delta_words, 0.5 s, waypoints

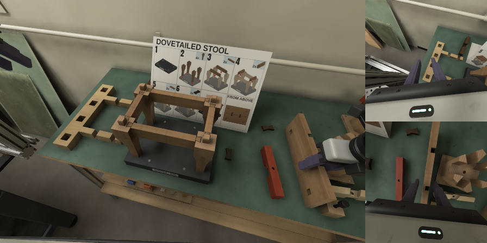R 395 479 202, 4 98 20, 99 0 -15, 48. L -429 242 382, -15 82 55, 97 0 26, 35. Base. Head 2 52. Camera 553, 0 79 62, 100 0 0

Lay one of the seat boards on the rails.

R up 4 close 47 B500500500
